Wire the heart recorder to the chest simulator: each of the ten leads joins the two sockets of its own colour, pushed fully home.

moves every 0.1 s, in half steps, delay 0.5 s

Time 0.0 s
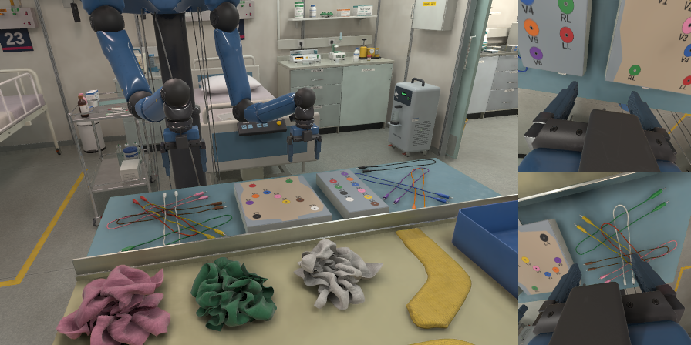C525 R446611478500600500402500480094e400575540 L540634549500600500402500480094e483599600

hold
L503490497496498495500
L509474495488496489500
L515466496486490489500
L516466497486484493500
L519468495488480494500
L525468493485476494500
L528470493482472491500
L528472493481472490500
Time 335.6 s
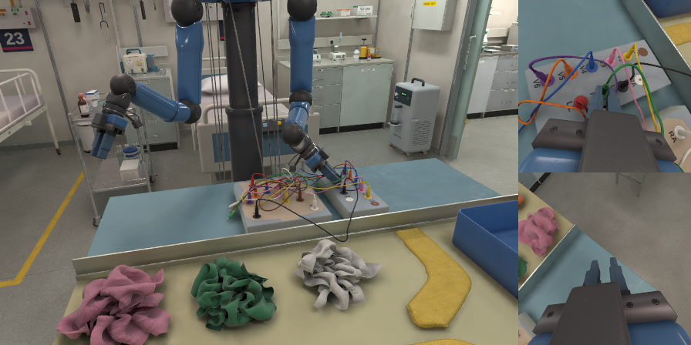C525 R378601486470580448413500550021e431592578 L568645523569569477468499405010e544593614

hold
hold
hold
L504510499503500503500
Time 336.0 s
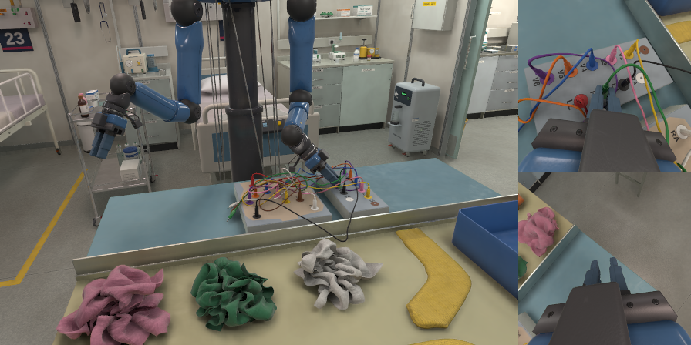C525 R378601486470580448413500550021e431592578 L567646523568570477469500405010e543593613

L506502498501500502510
L506500498498500501507
hold
hold
L501500502
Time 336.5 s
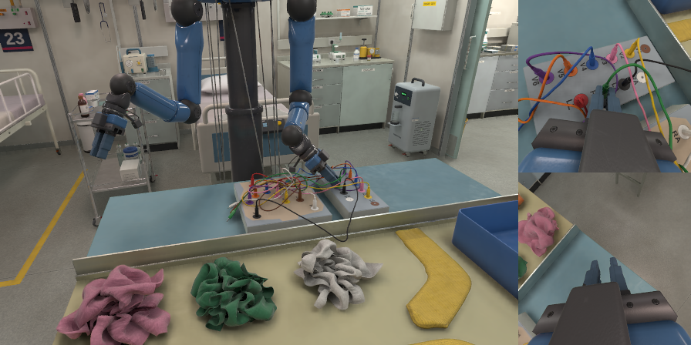C525 R378601486470580448413500550021e431592578 L567647523568570478469500405010e543593613

hold
hold
L500496500
L500494500500500500483
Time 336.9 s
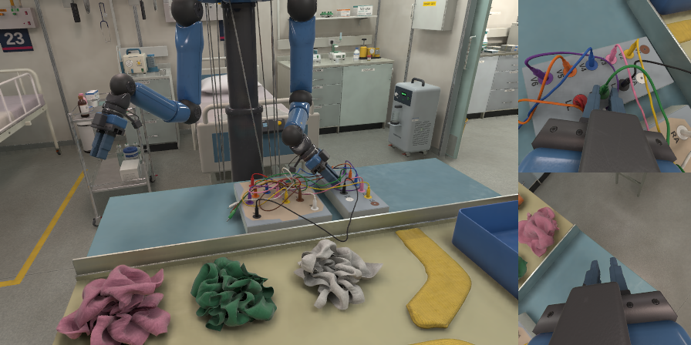C525 R378601486470580448413500550021e431592577 L568647523568570477469499405020e543593614

L501496502
hold
hold
hold
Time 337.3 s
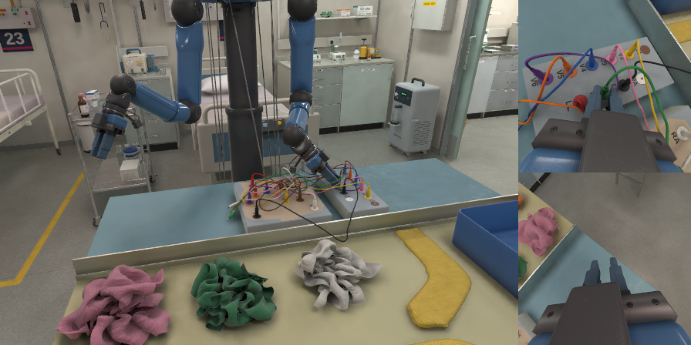C525 R378601486470580448413500550021e431592577 L568647523567570477469500405017e543593614

hold
L501504502502500499500
L501512502503500500500
L501514502
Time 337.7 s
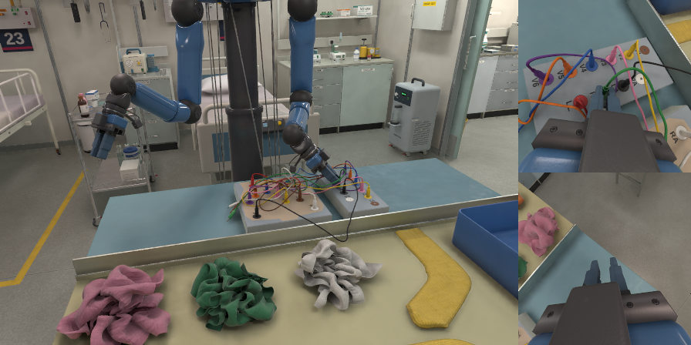C525 R378601486470580448413500550021e431592577 L568646523567571477469500405010e544593614

L501518504503500503500
L501520504504500505500
L501522504
hold
L503520503
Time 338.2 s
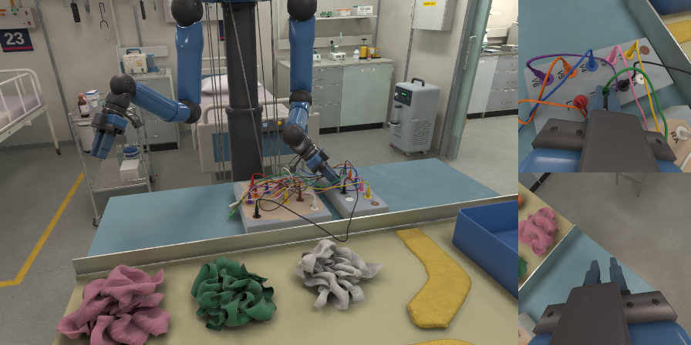C525 R378601486470580448413500550021e431592577 L568646523568570478469500405010e543593613

hold
hold
L503518503504500505500
L503520503505500506500
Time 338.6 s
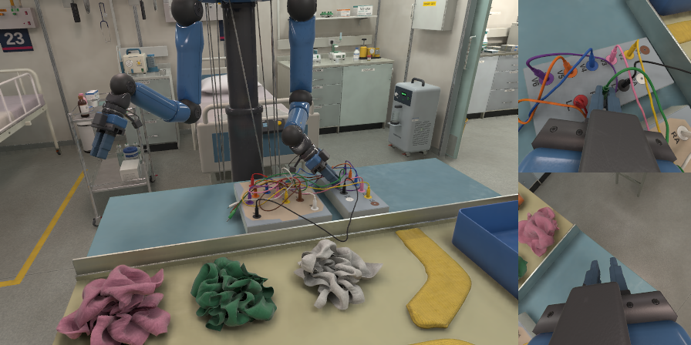C525 R378601486470580448413500550021e431592578 L568647523568570478469500405010e543593613

hold
L503520503
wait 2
L503514503503500503500
L503508503
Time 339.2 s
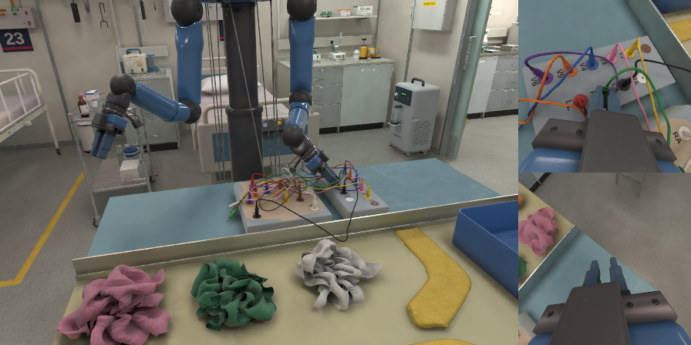C525 R378601486470580448413500550021e431592578 L568647523567570478469500405010e543593613

L503502500501500502500
L503498500500500500500
L503496500
hold
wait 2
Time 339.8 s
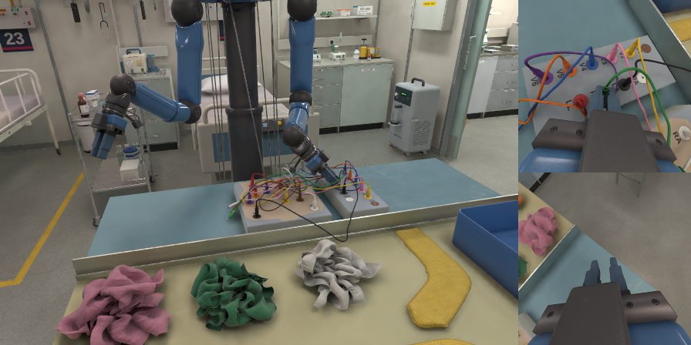C525 R378601486470580448413500550021e431592578 L568647523567571478469500405010e543593613

L503498500499500498511
L503500500
hold
L500500500
L490498503
L481492508500500500500
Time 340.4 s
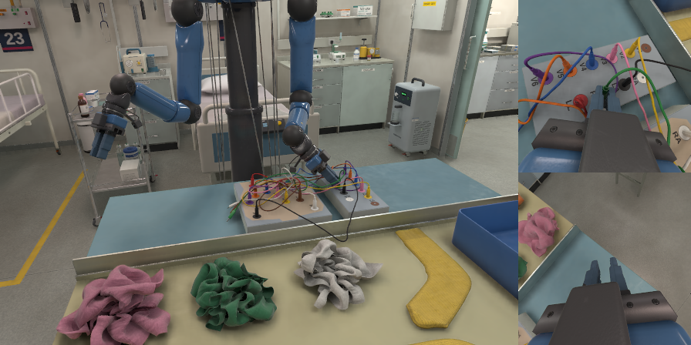C525 R378601486470580448413500550021e431592577 L568647523567571478468500405010e543593614

L479472506500498503500
L480452504498496507500
L474438503493492514500
L464432503491486518519
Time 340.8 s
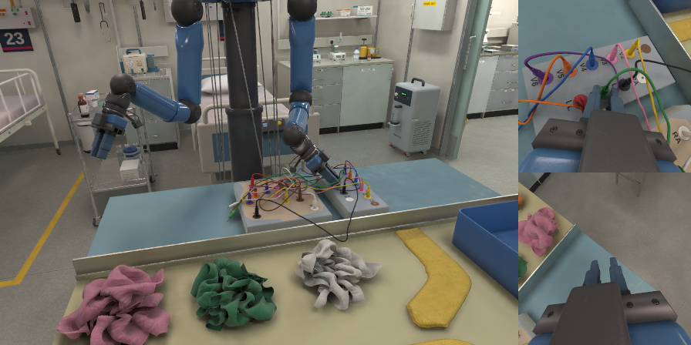C525 R378601486470580448413500550021e431592577 L568647523567571478469500405021e543593614

L449434501491482523500
L438444497489482527500
L428454494487480529500
L420464493490478529500
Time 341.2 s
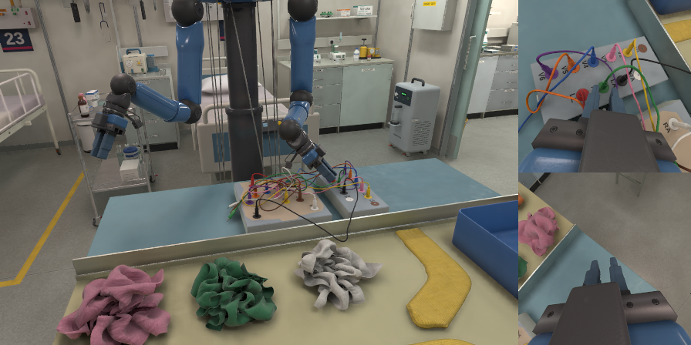C525 R378601486470580448413500550021e431592577 L564641524566572478470498405021e544593615

L415474494491478530500
L412482494491480530500
L411492492493480529500
L410498491493478529500
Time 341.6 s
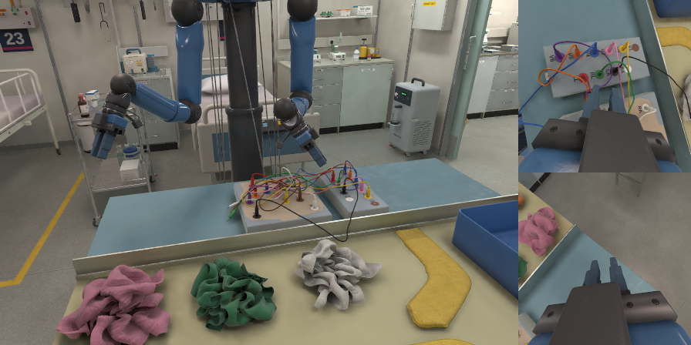C525 R378601486470580448413500550021e431592577 L553627525555581479483487402021e543593612

L410502491493478529500
L410506491494480531500
L409512489495478532500
L409514489497478531500
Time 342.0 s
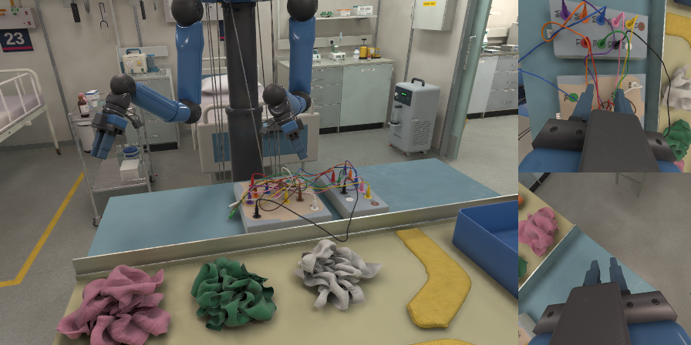C525 R378601486470580448413500550021e431592577 L534621523539590480502477403040e540593605

L413520488496478529500
L415524487497478531500
L415528487500480531500
L418532485498480530500
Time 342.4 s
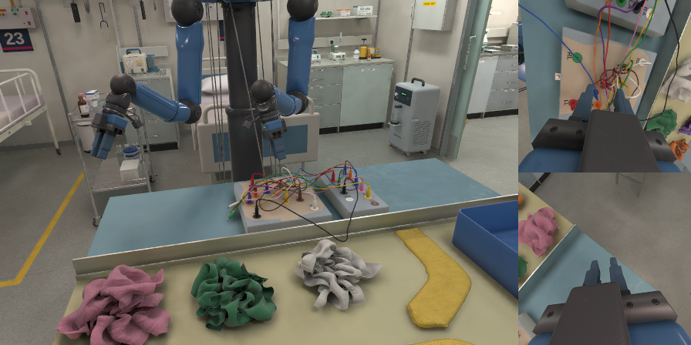C525 R378601486470580448413500550021e431592577 L514621521521596480523475406040e537592600

L424540480500478531500
L434544476501478530500
L456540474502482527500
L477534478501486523500
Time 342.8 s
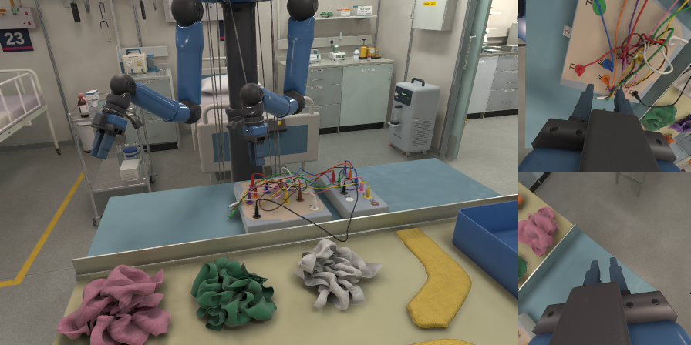C525 R378601486470580448413500550021e431592577 L495625519503598480545481413040e533591596

L493520488500492513500
L500508497
hold
hold
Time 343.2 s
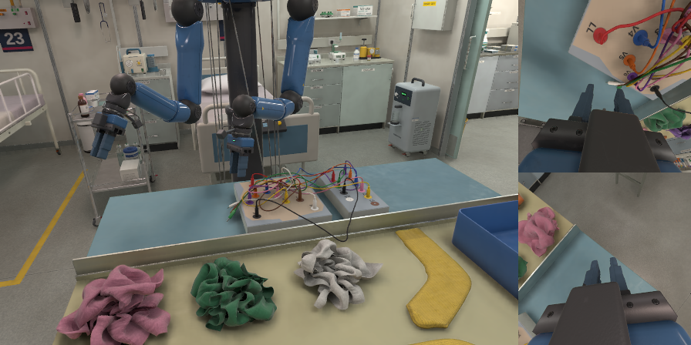C525 R378601486470580448413500550021e431592577 L478633515484597479561493421040e530590593

L503500482
L506502459
L510506440
L513512430
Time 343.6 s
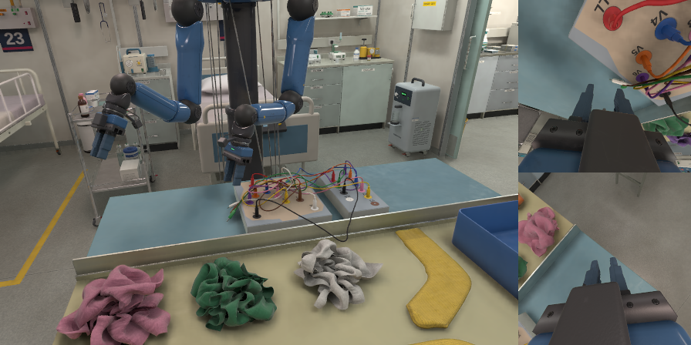C525 R378601486470580448413500550021e431592577 L474638512475595479567501426040e531590592

L509516438499500498500
L507514455
L505506478
hold
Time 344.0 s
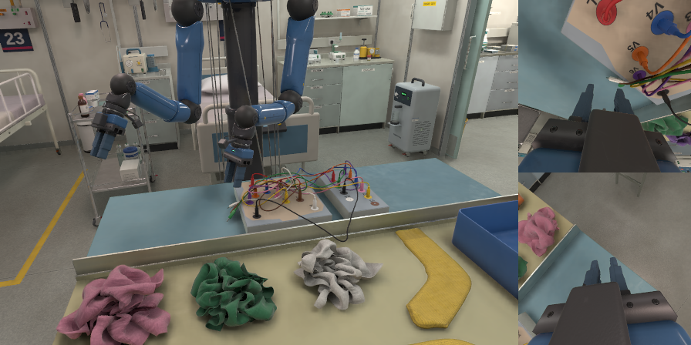C525 R378601486470580448413500550021e431592577 L475639507475595479567500426040e530589589

hold
hold
L496504498502498499477
L492510494505498496500
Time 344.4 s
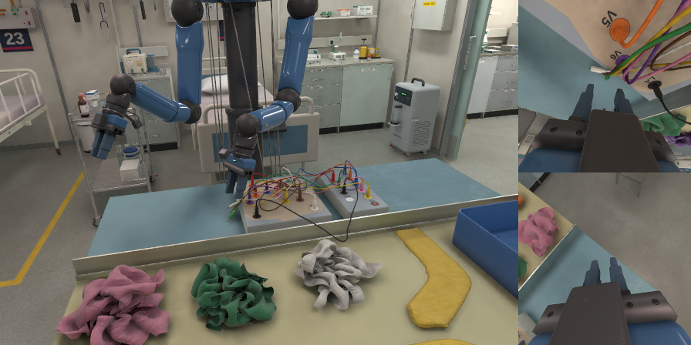C525 R378601486470580448413500550021e431592577 L477642494476595478567500425040e527585579

L487516490505500493500
L487524490505500493500
L487534490505500496500
L489542493505500496500
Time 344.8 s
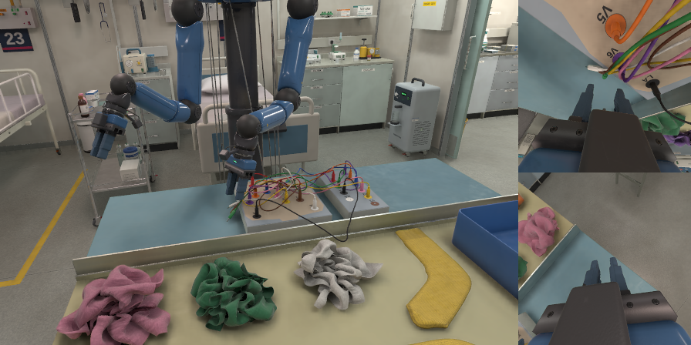C525 R378601486470580448413500550021e431592577 L477642494476595478567500425040e527585578

L495540497505500493500
L500532500505500493500
L501522502
L501516502
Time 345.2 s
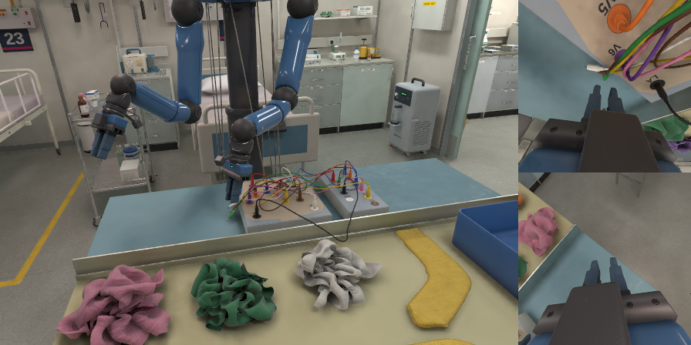C525 R378601486470580448413500550021e431592577 L475646492480596481567500426017e523582573

hold
hold
L500500500500500500483
L500500500
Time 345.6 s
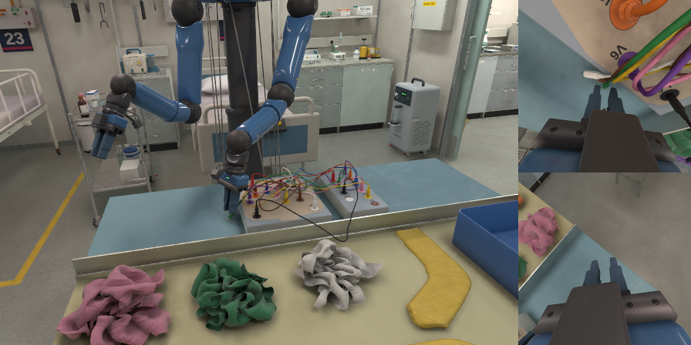C525 R378601486470580448413500550021e431592577 L474654491484598485567500426017e520578568

hold
hold
hold
hold
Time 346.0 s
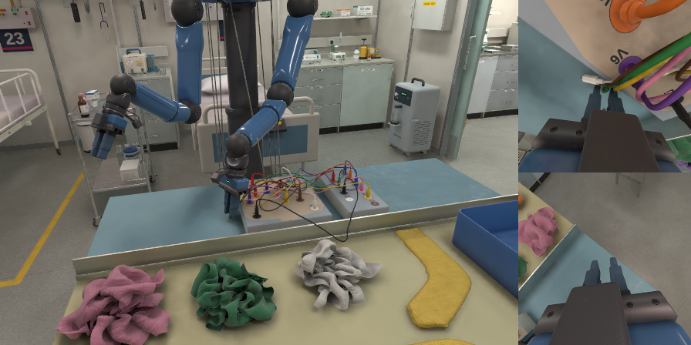C525 R378601486470580448413500550021e431592577 L474656491484598485567500426017e519577567

hold
hold
L498482504499502498500
L496464508497506497500
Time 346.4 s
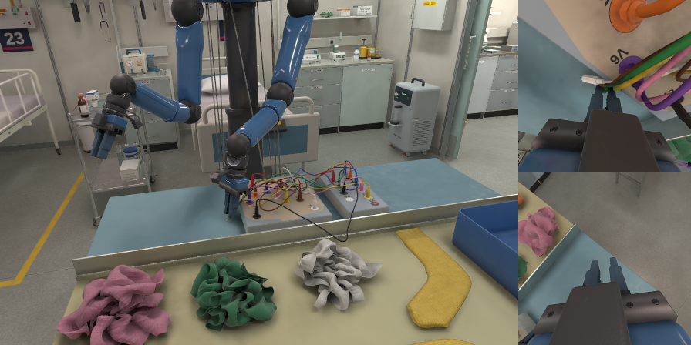C525 R378601486470580448413500550021e431592577 L474657491484598486567500426010e519577567

L494452512498514494500
L493448516497522490500
L495444519494528487500
L496446524493530485500
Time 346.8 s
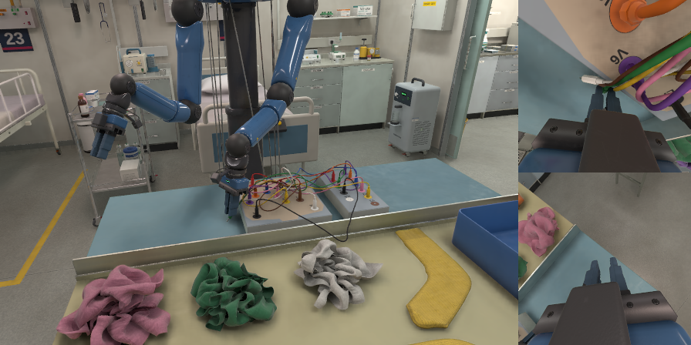C525 R378601486470580448413500550021e431592577 L474657491484598486567500426010e519577567

L499450527493532482500
L503450529493534482500
L509452534495534484500
L515454534495532484500
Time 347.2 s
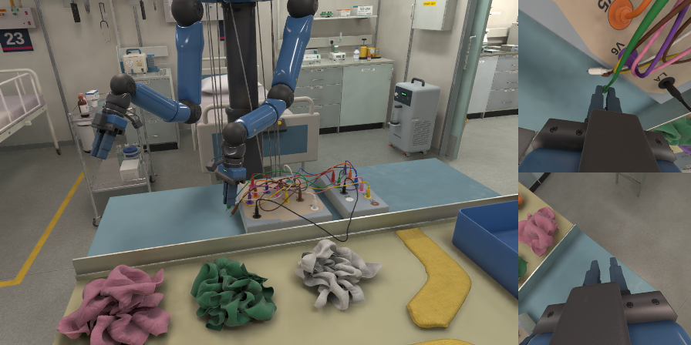C525 R378601486470580448413500550021e431592577 L473647493487598485559495419010e520580571

L519460536493532482500
L523462538493534482500
L529466538492534484500
L535472536492532484500
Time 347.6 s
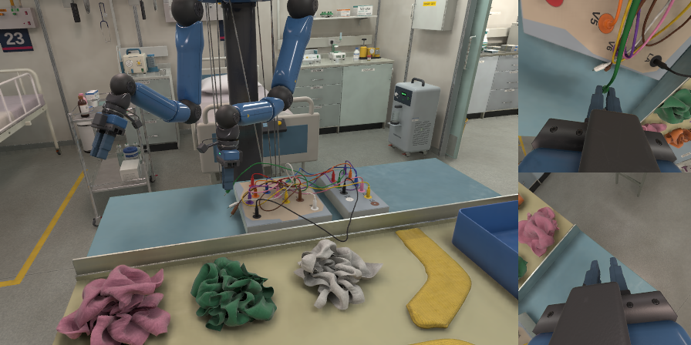C525 R378601486470580448413500550021e431592577 L472635499495598481536484408010e519582577

L540476537495532484500
L542480536495532484500
L545484536493532482500
L546488535493534482500
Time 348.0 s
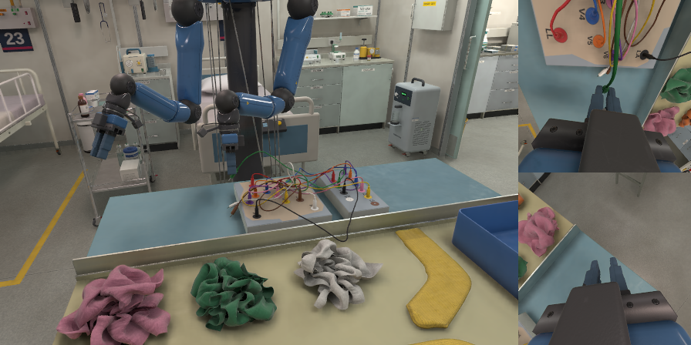C525 R378601486470580448413500550021e431592577 L476627506502597477512477404010e522586584

L548492533493534482500
L548494533492532484500
L548496530492532484500
L548498530493532482500
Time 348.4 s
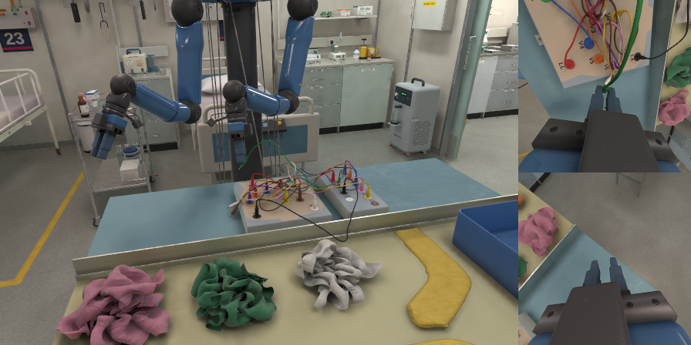C525 R378601486470580448413500550021e431592577 L484620514507595470484471405010e528590593

L549500532493532482500
L548504530493532485500
L548508530493532485500
L548510530492534484500
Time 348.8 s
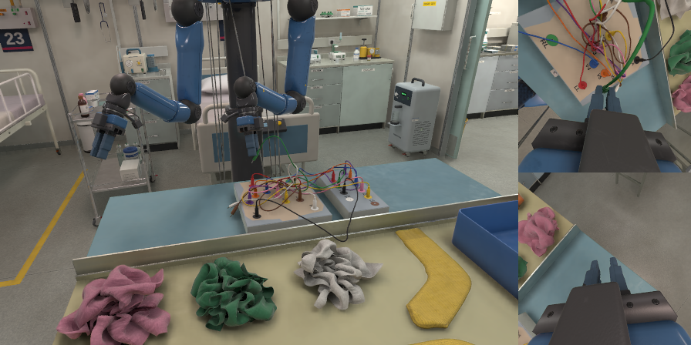C525 R378601486470580448413500550021e431592577 L495618523511592461454470417010e536592604

L547514529492534484500
L546518527493532482500
L543522527493532482500
L539528525492532484500
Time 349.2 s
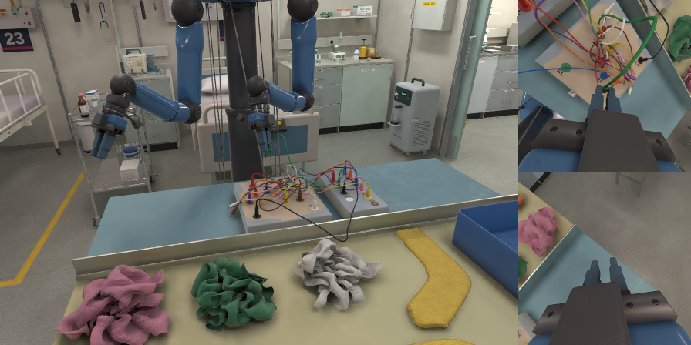C525 R378601486470580448413500550021e431592577 L506618530511588454431473433010e546593616

L533538522492532484500
L525546515493534485500
L511552507493534485500
L500556500493532485500
